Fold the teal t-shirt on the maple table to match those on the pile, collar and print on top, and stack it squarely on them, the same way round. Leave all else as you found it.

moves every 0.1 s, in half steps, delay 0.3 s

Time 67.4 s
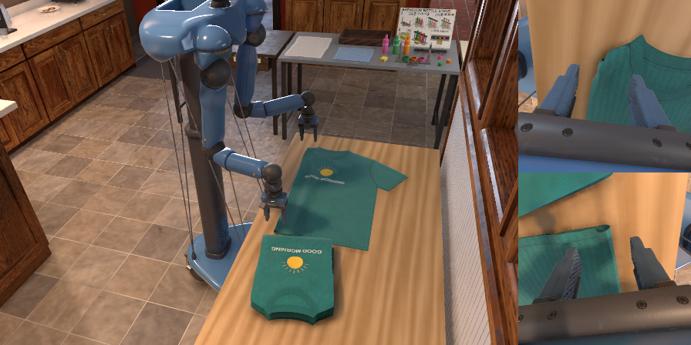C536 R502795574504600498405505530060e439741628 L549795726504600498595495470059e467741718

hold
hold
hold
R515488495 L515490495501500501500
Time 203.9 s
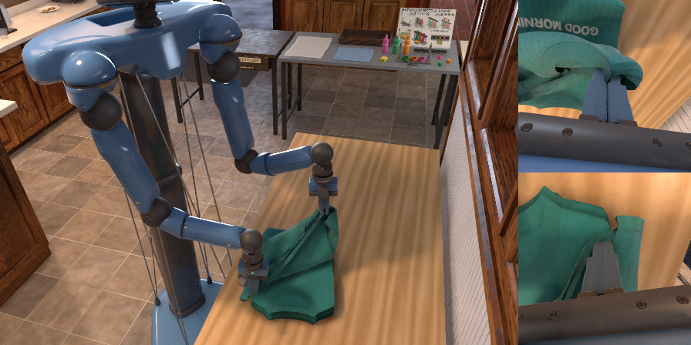C536 R480795487500600500401500516000e405722509 L543752535507599489598492485005e476724579

hold
hold
hold
hold
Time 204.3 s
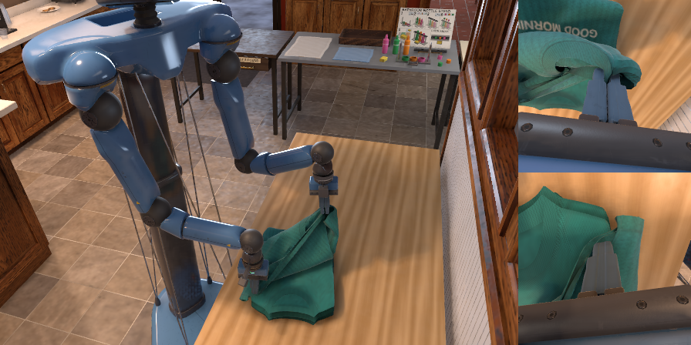C536 R480795487500600500401500516000e405722509 L544752535507599489598492485005e476724579

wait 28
L503500503
L506500505
L506500508
L507498510
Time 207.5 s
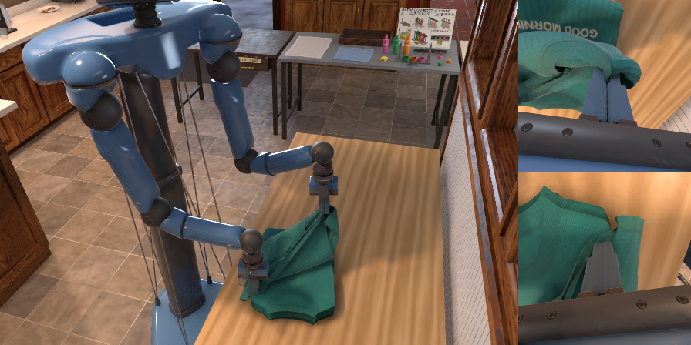C536 R480795487500600500401500516000e405722509 L544752535507599490598492485005e476724579

L508498512
L508498512
L509500514
L509500514
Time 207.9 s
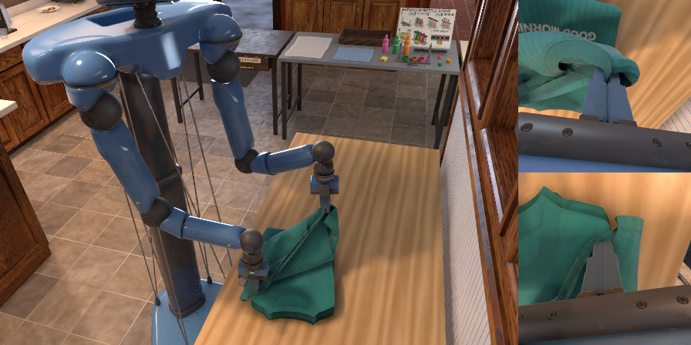C536 R480795487500600500401500516000e405722509 L545752537507599490598492485005e477724580

R497506500 L509500514
L511500515
L511500515
L511500515
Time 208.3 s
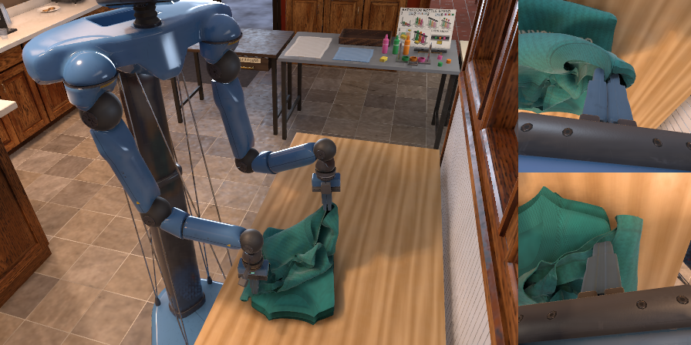C536 R480795487500600500401500516000e405722509 L547752540507599490598491485005e477724580

L509500517
L509500517
L511500515
L511500515
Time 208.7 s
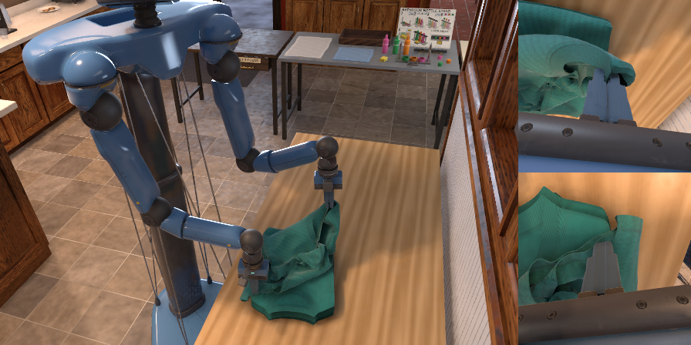C536 R480795487500600500401500516000e405722509 L549752544507599490598491485005e478724581

L511500515
L509498514
L509498514
L508500512
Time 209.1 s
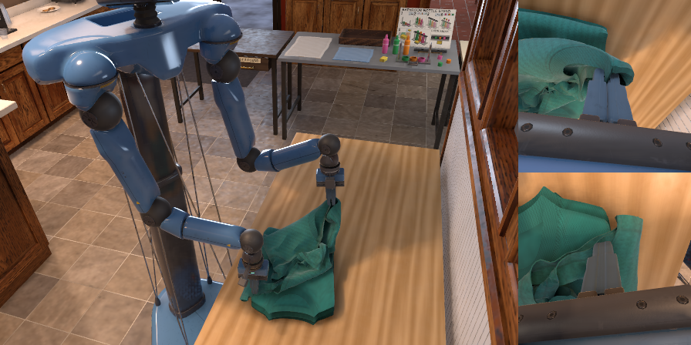C536 R480795487500600500401500516000e405722509 L551752548507599490598491485005e479724581

L506500511
L506500508
L506500508
L505500507
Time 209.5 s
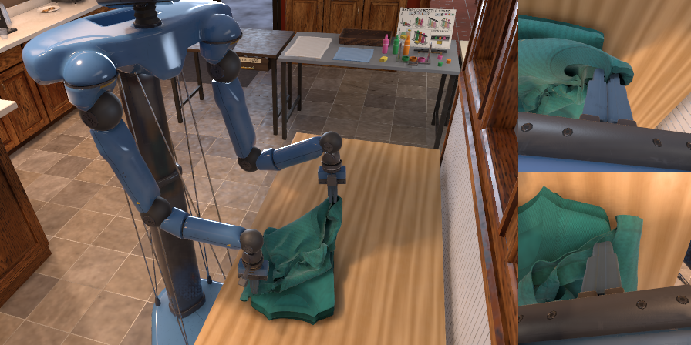C536 R480795487500600500401500516000e405722509 L553752551507599490598491484005e479724582

hold
hold
hold
hold
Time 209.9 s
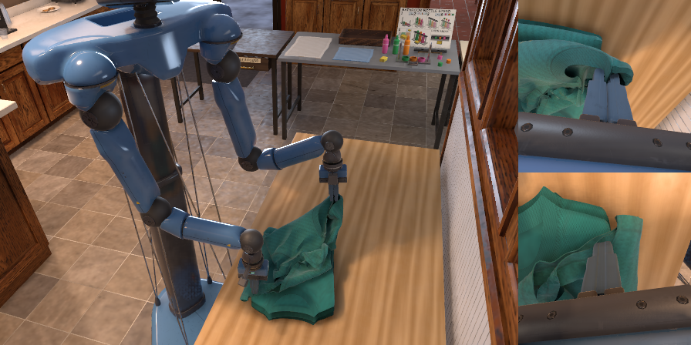C536 R480795487500600500401500516000e405722509 L554752552507599490598491485005e480724582

hold
L501500499
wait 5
R497500500500500500510 L501498501500500500490
R496492499 L502498504
R499482499 L500498506500502500500
R500474497500500500513 L499498507
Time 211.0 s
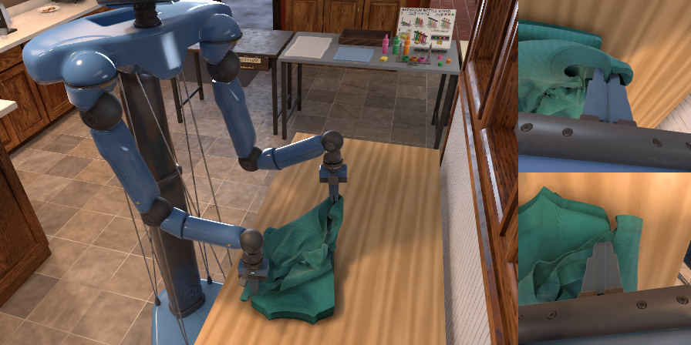C536 R480795487500600500401500516000e405722509 L554752552507599490598491485005e480724582

R501472499 L500498508500502497500
R501468499500500500508 L502498510500502497500
R503464500 L500496511501504499500
R504464498500500500511 L502496513501504499500
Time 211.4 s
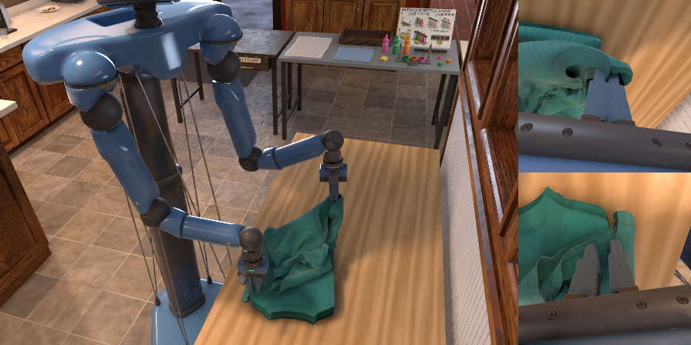C536 R480791486500600500401500516016e404723509 L554751553507599490598491483003e480724582

R508460497 L502498513500504497500
R515456495500500500512 L502498513
R522456493 L502496513501504499500
R528456493500500500509 L502496515501504499500
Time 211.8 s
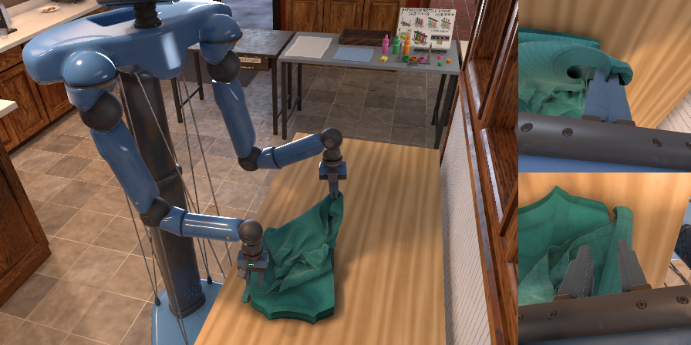C536 R481783486500600500401500516035e405722509 L555751556509599490598490481003e479724583

R532456494 L502496515500504497500
R536458493500500500504 L502496515500506497500
R536464493 L503496514
R536468493 L503496514500504497500
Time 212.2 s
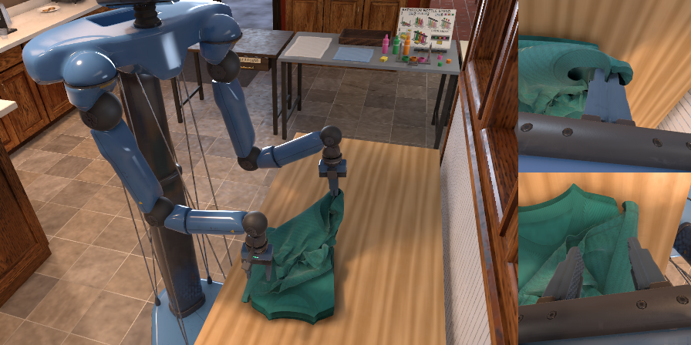C536 R486773484501600500401501516056e411720507 L555750559510599490597488478003e478724584

R536472493 L502496515500506497500
R538476494 L501496514
R538480497 L502496513501504499500
R540482498 L502496513500504497500
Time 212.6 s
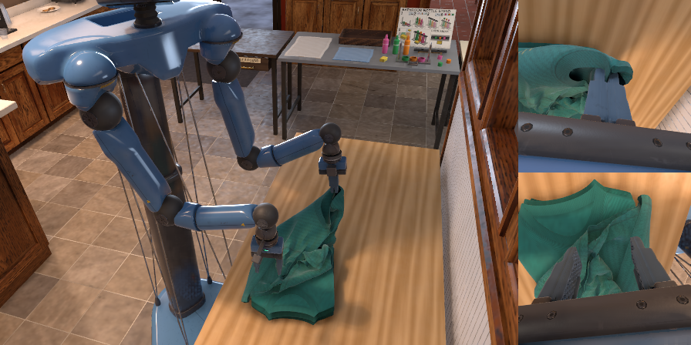C536 R495765483500600500401500516060e419717505 L556749562511599489596486474003e478724584

R540484498 L502498513500504497500
R540486498 L502498513500504497500
R538488500 L500496511501504499500
R535492500 L500496508
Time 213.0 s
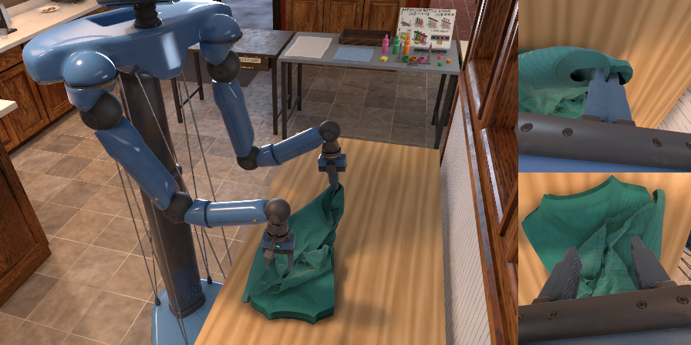C536 R503761482500600500401500516060e428712503 L556749565512599489595485472003e478724585

R530494500500500500500 L500498508501502499500
R527494500 L500498508500502497500
R521496500 L502498507
R517498499 L500498506500502500500
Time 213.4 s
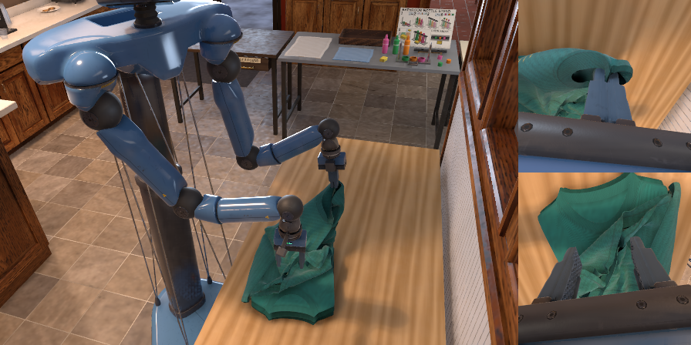C536 R512759482500600500401500516060e435707502 L557748568513599489594484470003e477724585

R510498501
hold
hold
hold
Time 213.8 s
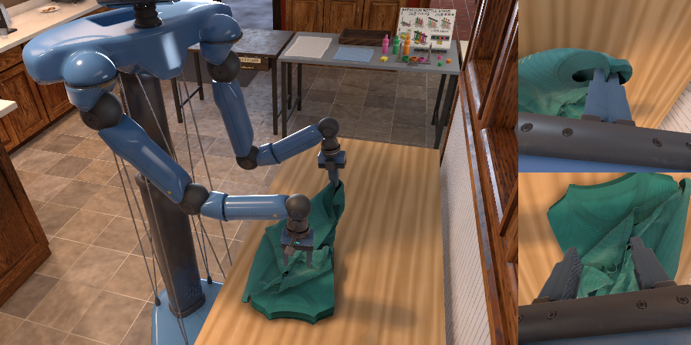C536 R516758482500600500401500516060e439704501 L557748569514598489593484469003e477724586

hold
R500500500
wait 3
L499492499500502497500
L498486496500504494500
L498482496498504493500
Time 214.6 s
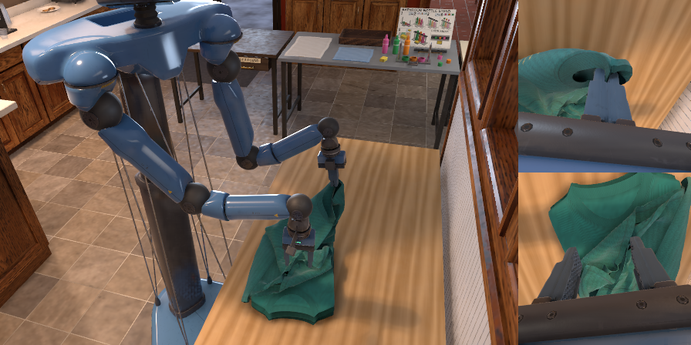C536 R516758482500600500401500516060e439704501 L557748569514598489593484468003e477724586

L498478496498504493500
L498476496500504492500
L498474493500504489500
L500470492500504489500
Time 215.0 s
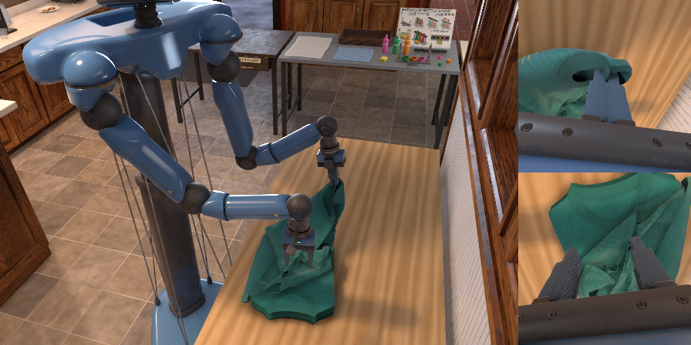C536 R516758482500600500401500516060e439704501 L557745568517598488592479466003e476724586

L500468492500506489500
L498466493498506487500
L497464492498506487500
L497462492498506487500
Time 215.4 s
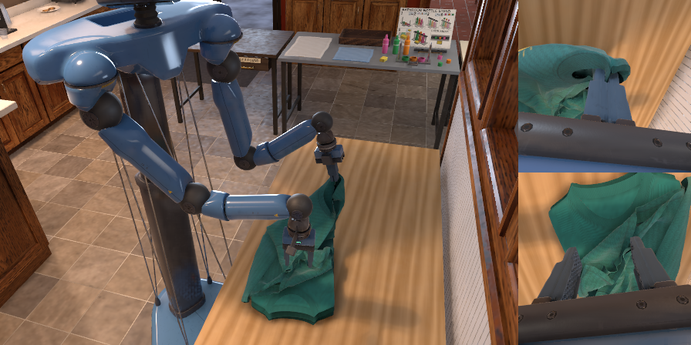C536 R516758482500600500401500516060e439704501 L557739566525596487589472464003e475725585

L498464490499506486500
L498464490499506486500
L497462492499506486500
L497462492499508486500
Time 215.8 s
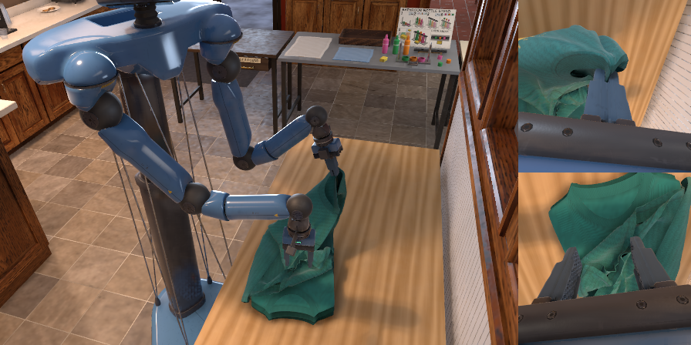C536 R516758482500600500401500516060e439704501 L556731565533593484584463460003e474725585

L498464490499506486500
L500466492499506486500
L498468493501506487500
L498470493500504489500
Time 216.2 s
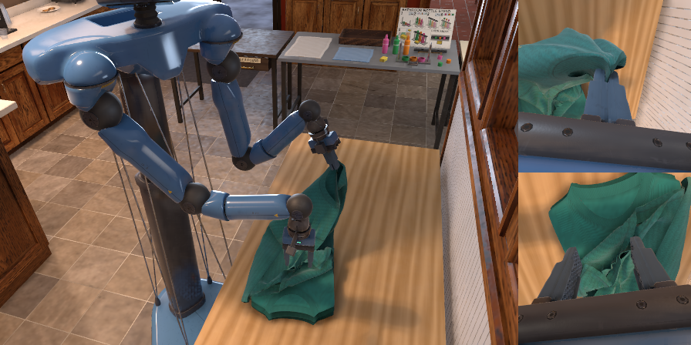C536 R516758482500600500401500516060e439704501 L556723562542589482577454456003e473725585

L498472493500504489500
L498474493501504490500
L498476496500504492500
L498480496501502493500
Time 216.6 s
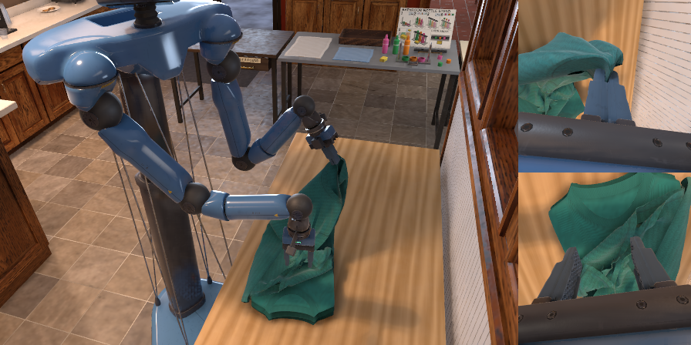C536 R516758482500600500401500516060e439704501 L555716561550585480571447454003e473725585

L500486497500502494500
L500492497
L500496500
L500498500501500499500
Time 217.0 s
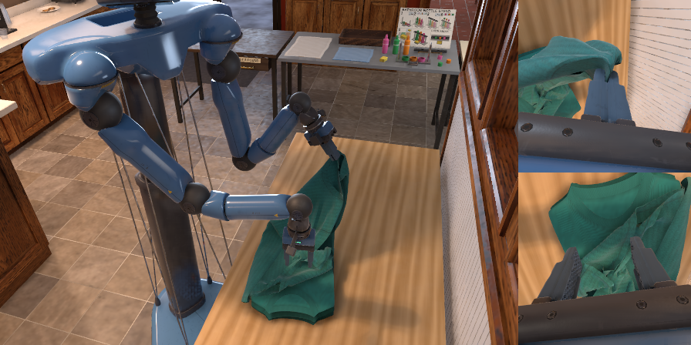C536 R516758482500600500401500516060e439704501 L555711559554582480567444452003e474725585

hold
hold
hold
hold
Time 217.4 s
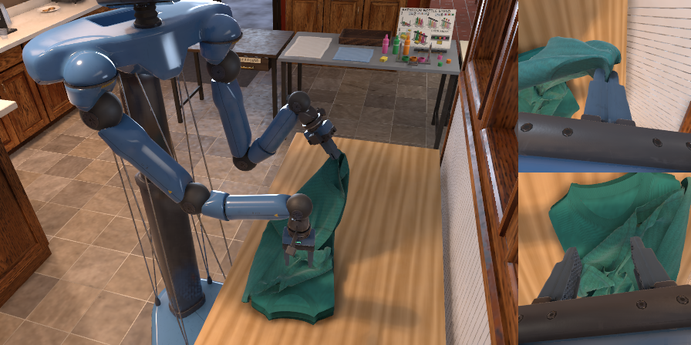C536 R517758482500600500401500516060e439704501 L555711559555581480566443451003e474725584

B499503502
B498509506
B497514510
B496518513
B495523516
B494528519
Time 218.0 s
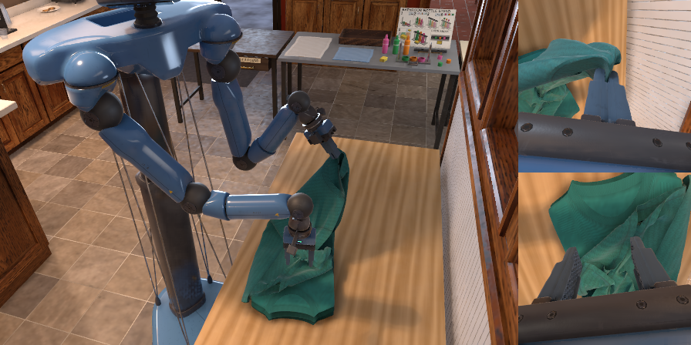C536 R518758484500600500401500514060e442704505 L556710562555581481567443452003e476725588

B493531522
B492534524
B491538526
B490541528
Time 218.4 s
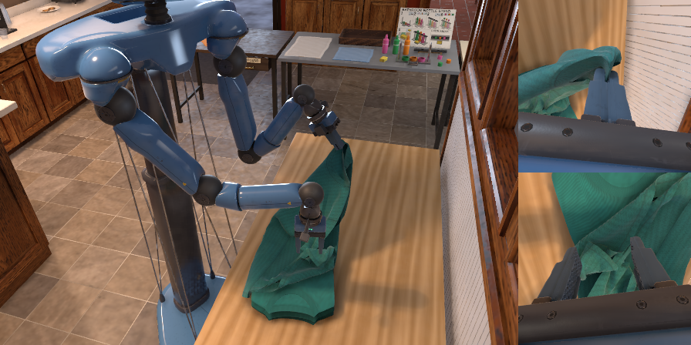C536 R530758500500600500400500509060e452704517 L563711580556581483569443456003e481725602

B489543531
B489545532
B489547533
B489548534
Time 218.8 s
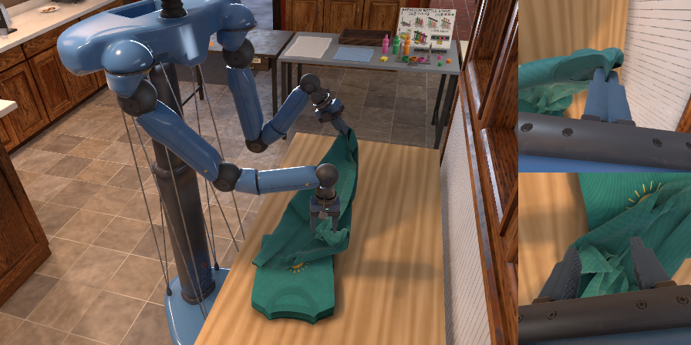C536 R545758525500600500400500501060e467704536 L571710608557581488573443462003e488725624

B488549534
B488549534
B488548534
B488547534
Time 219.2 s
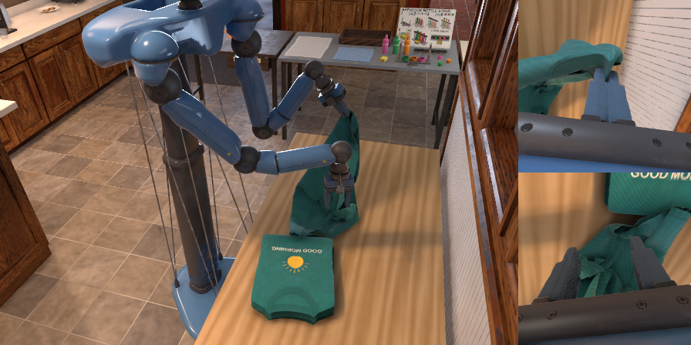C536 R560758559500600500400500490060e482704561 L578711643558581494576443470003e494725651

B489546533
B489544531
B490542530
B491540528
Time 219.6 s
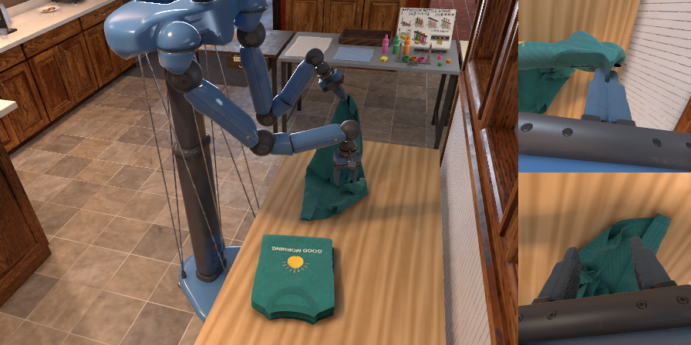C536 R572758594500600500402500480060e494704587 L581711680559581500579443478003e496725678

B492536525
B492532523
B493529521
B494525517
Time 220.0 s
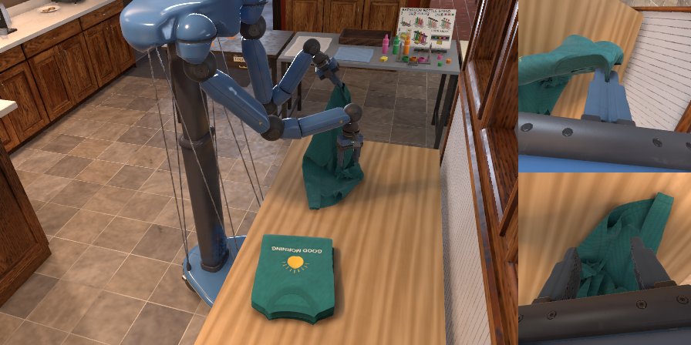C536 R580758624500600500404500471060e502704610 L581711711558581505581443485003e496725700

B496520514
B497516511
B498511508
B498506504
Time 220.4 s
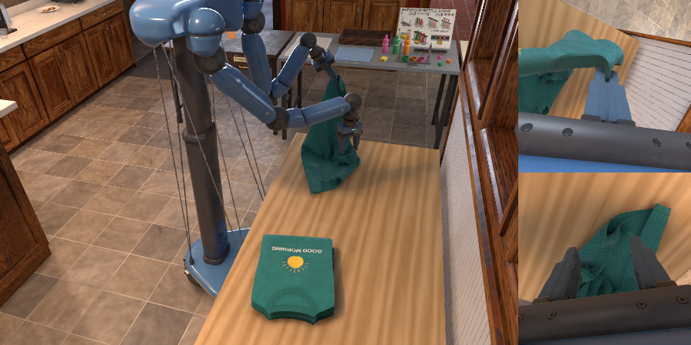C536 R583758645500600500406500465060e506704625 L578711732558581509581443490003e495725715

hold
hold
hold
hold
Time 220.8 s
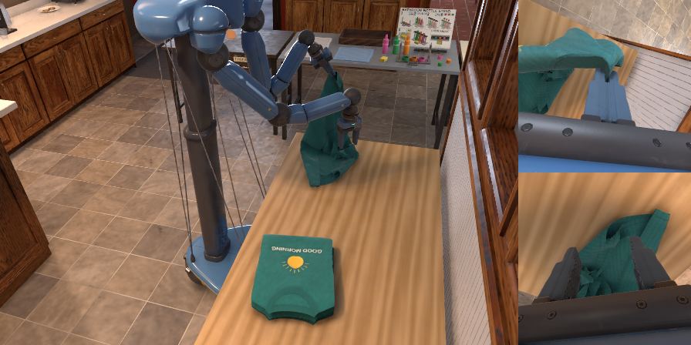C536 R584758652500600500407500463060e507704629 L578711739558581510582443492003e495725719

hold
hold
hold
hold
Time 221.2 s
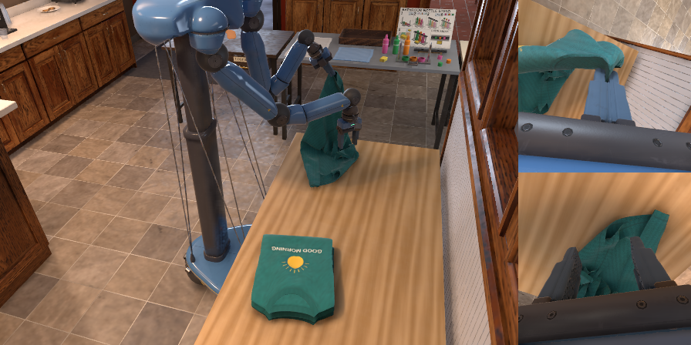C536 R584758651500600500407500463060e507704629 L577710738558581510582443491003e495725718

hold
hold
hold
hold
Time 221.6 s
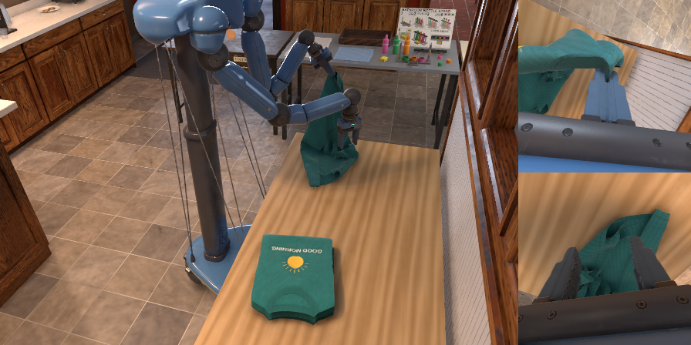C536 R584758652500600500407500463060e507704629 L578711738558581510582443492003e495725719

hold
R497502500
R493504499500502500500
R486506498500504500500
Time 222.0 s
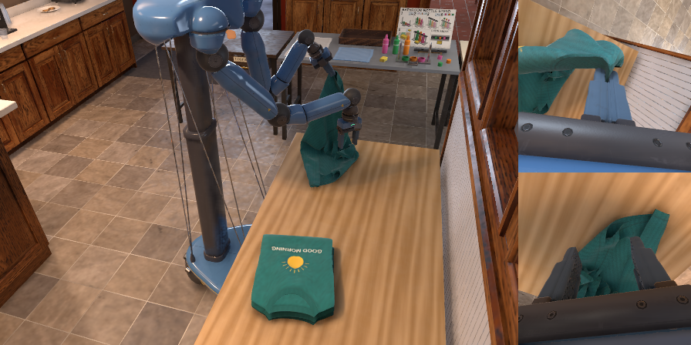C536 R584758652500600500407500463060e507704629 L578711738558581510582443492003e495725719

R480510495500506500500
R476516497500508500500
R471520496500510500503
R467522494500512500500
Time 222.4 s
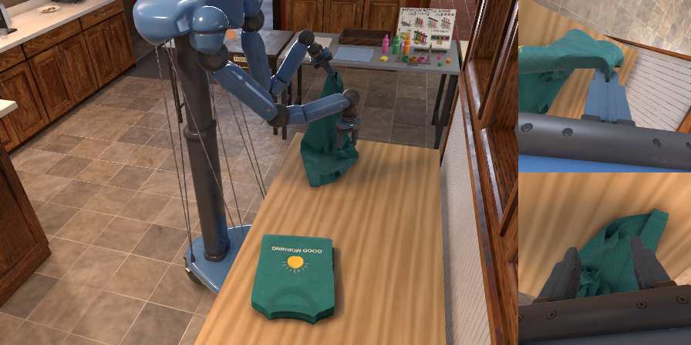C536 R582759651500600500406500465060e504706628 L578711738558581510582443492003e495725719

R462528495500512500500
R460534496500512500500
R460538493500514500504
R460540493500514500500
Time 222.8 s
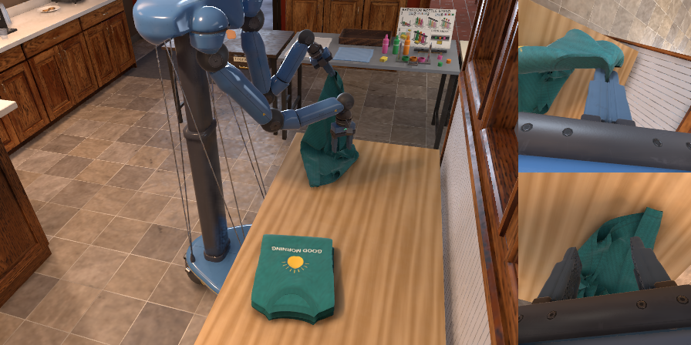C536 R575764650500600500404500473060e497711627 L578711738558581510582443492003e495725719

R459542495500512500500
R460546496500512500500
R462550497500512500500
R463552499500512500500
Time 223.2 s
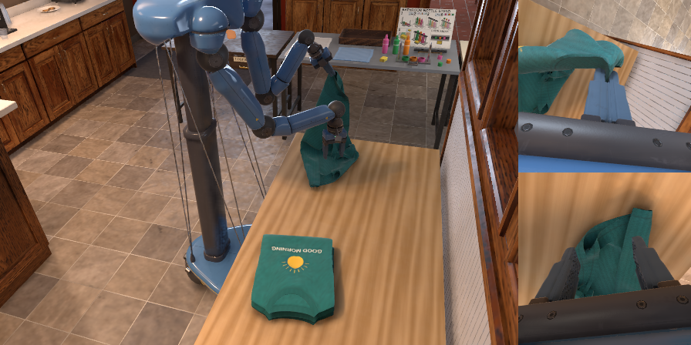C536 R566773649500600500401500483064e488716625 L577711738558581510582443492003e495725719

R466552499500510500500
R469552499500508500500
R472552501500508500500
R473550503500508500500
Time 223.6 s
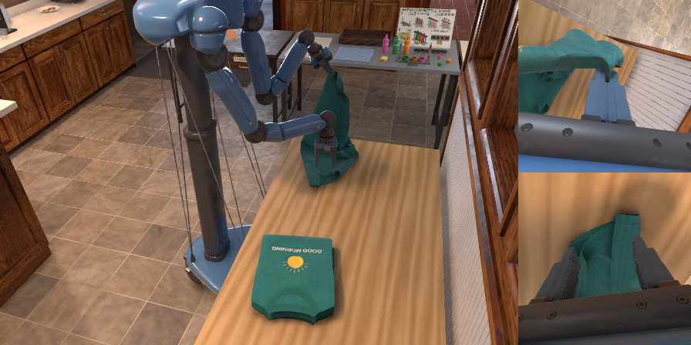C536 R558784649500600500400500492064e481720623 L577711738558581510582443492003e495725719

R476548502500506500500
R482548502500504500500
R485544502
R490540502500502500500
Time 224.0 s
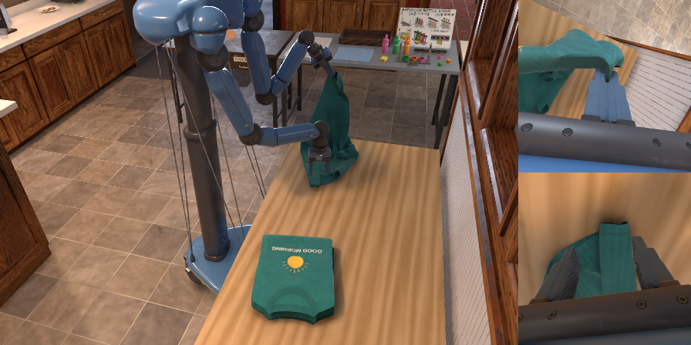C536 R551796649500600500400500498064e477721622 L577711738558581510582443492003e495725719

R497536500
R500528500
R500522500
R500514500
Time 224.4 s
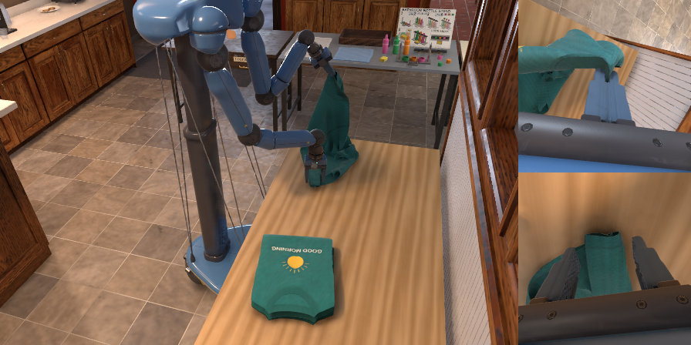C536 R549806649500600499400500500064e478721623 L577711738558581510582443492003e495725719

R499508499
hold
R499504499
hold
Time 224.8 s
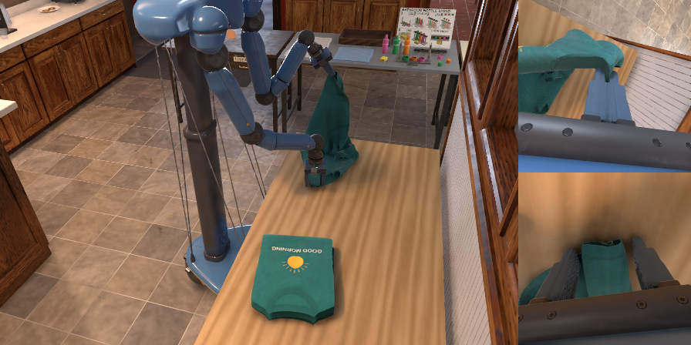C536 R549810649500600500400500500064e480720623 L578711738558581510582443492003e495725719

hold
R499504499501500501496
hold
hold
R499504499
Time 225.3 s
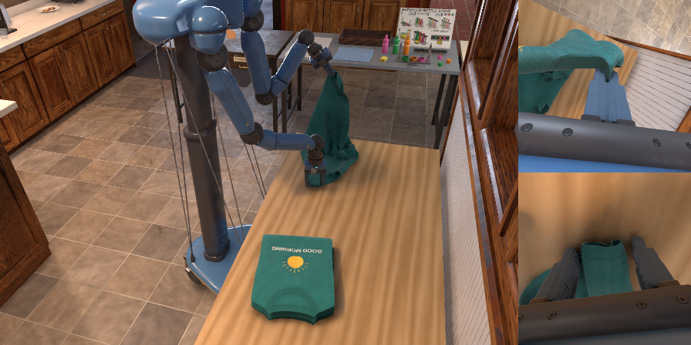C536 R549810649501600500400501500064e480720623 L577711738558581510582443492003e495725719

R499504499499500501494
hold
hold
R497504497500500503492
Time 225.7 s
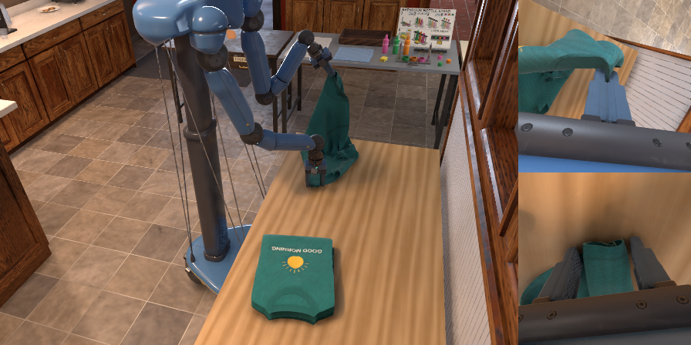C536 R549810649501600501400501500055e480720623 L577711738558581510582443492003e495725719

hold
R497504497
hold
hold
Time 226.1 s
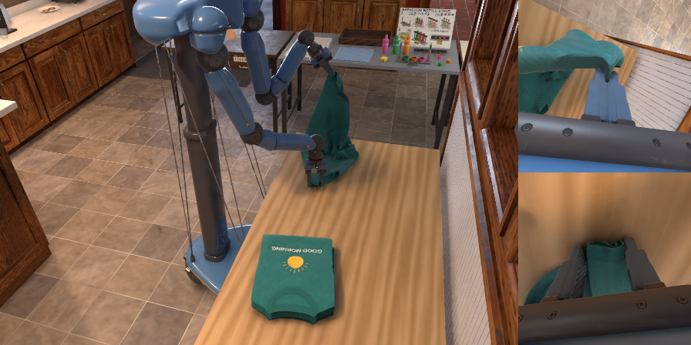C536 R550810649501600501400501500046e480720623 L577711738558581510582443492003e495725719

R497504497499500501495
hold
R499504499
R497504497500500503493
R497504497
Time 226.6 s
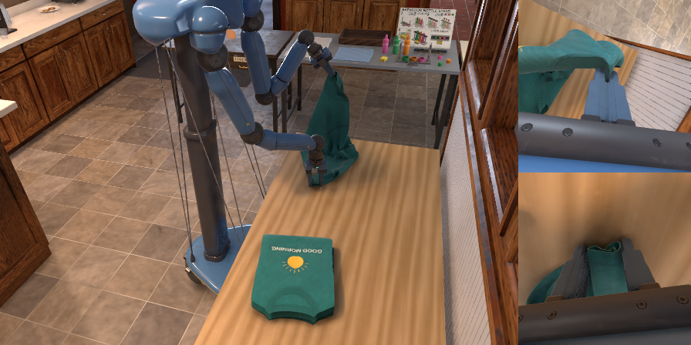C536 R550810649501600500400501500041e480720623 L577711738558581510582443492003e495725719

R497504497
hold
R497504497499500501494
hold
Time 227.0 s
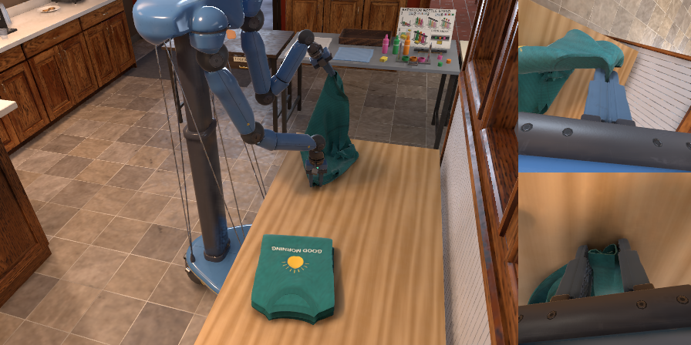C536 R550810649501600501400501500034e481720623 L577711738558581510582443492003e495725719

R499504499
hold
hold
R497504497499500501494
hold
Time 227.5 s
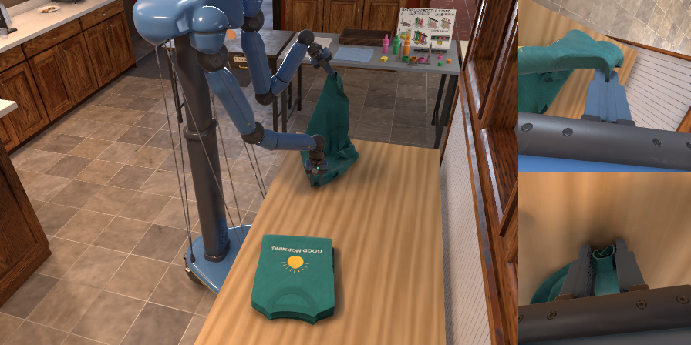C536 R550810649501600500400501500028e481720624 L577711738558581510582443492003e495725719

R499504499
R499504499500500503494
hold
R497504497
